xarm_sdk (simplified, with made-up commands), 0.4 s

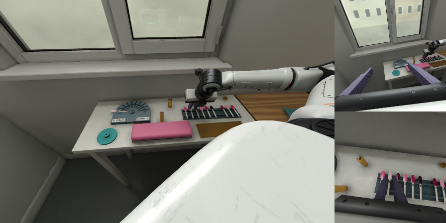R 396 -452 51, 38 -28 -88, -59 -80 0, 20. L 327 237 367, 70 -64 -33, -67 -74 2, 128. Base. Head -40 45. Camera 133 -52 470, 55 -45 -71, -64 -77 0
right.set_servo_cartesian([396.3, -451.6, 51.2, -179.8, -28.0, -36.6])
right.set_gripper_position(132)
left.set_servo_cartesian([327.3, 237.3, 367.0, 176.9, -71.0, -39.1])
left.set_gripper_position(850)
base.move(0.0, 0.0, 0.0)
head.move(-39.6, 44.9)

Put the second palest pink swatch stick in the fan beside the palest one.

right.set_servo_cartesian([396.8, -450.2, 41.2, -179.8, -28.0, -36.5])
left.set_servo_cartesian([327.3, 237.1, 367.2, 176.9, -71.0, -39.1])
base.move(-0.1, 0.1, 0.0)
head.move(-39.5, 44.8)
